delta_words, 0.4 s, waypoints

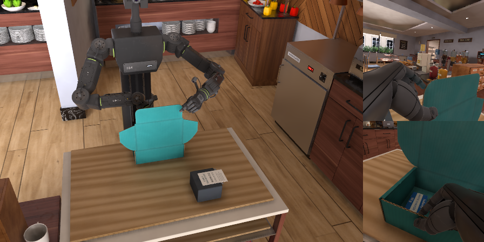R -86 984 1372, 49 86 13, 25 0 -97, 0, tips 13 31 105, 14 45 105, 5 37 63, -8 34 56, -18 33 50. L 14 773 1237, -80 53 -28, -7 38 92, 24, tips 13 -14 104, 13 -65 105, 5 -36 62, -8 -34 55, -18 -33 50. Base. Camera 1073, 1 56 83, 100 -2 0

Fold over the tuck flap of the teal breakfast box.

R away 1t505535479i508465475m500500495r500500497l501500498 L left 12 near 3 close 10t500494500i500508500m500500500r500500500l500500500 B500500500
